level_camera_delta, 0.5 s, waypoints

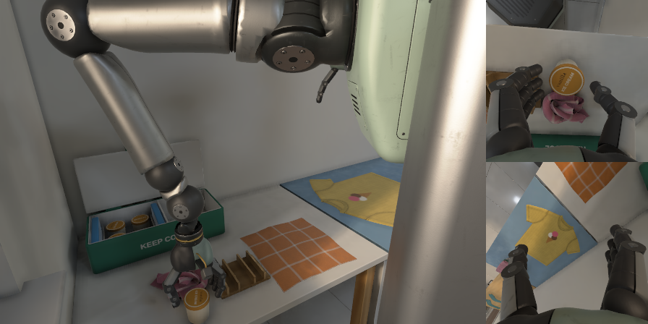R 323 113 919, 0 100 0, -98 0 22, 126, tips 0 -75 145, 23 74 147, 0 74 147, -23 74 147. L -128 500 499, 0 100 -1, -89 -1 -46, 77, tips 0 47 145, 23 -46 147, 0 -48 147, -23 -46 147. Base. Camera 573, -1 34 94, 100 3 0

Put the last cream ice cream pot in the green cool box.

R500499499500500500500 L500515499500499500470t500488500i500514500m500514500r500513500 B500500500
